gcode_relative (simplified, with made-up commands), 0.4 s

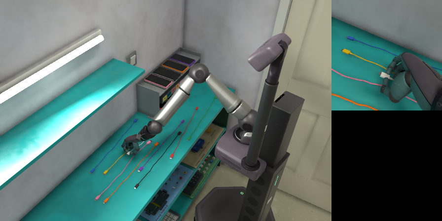R 502 437 830, -6 34 -94, 98 19 0, 2, tips 18 34 106, 19 57 108, 7 44 64, -10 42 58, -22 41 52. Base. Camera -466 1211 2165, 52 -57 -64, -73 -68 1

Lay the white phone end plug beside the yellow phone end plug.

G91 G1 X-12.3 Y77.3 Z1.3 A2.3 B0.2 C-0.1 S0.2
